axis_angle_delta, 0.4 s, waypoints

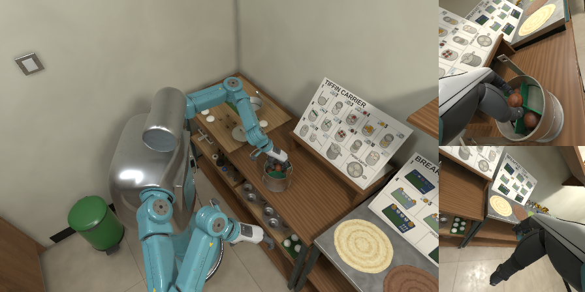R 401 -313 1052, 0 0 -100, 100 0 0, 96, tips 15 -12 123, 21 106 124, 4 106 125. L 544 128 859, 2 3 -100, -98 19 -2, 18, tips 15 -24 124, 15 -70 125, 6 -44 69. Base. Camera 389 -669 1947, -9 65 -75, 100 4 -9

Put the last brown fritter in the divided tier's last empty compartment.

right position: 0.0 0.0 0.0; thumb: 0.0 0.0 0.0; index: 0.0 0.0 0.0
left position: -0.6 -3.4 -0.5; rotation: -0.63 0.74 0.24 3.3; gripper: 1.5; thumb: 0.0 -0.1 0.0; index: 0.1 0.2 -0.1; middle: 0.0 0.0 0.0
base: 0.0 0.0 0.0
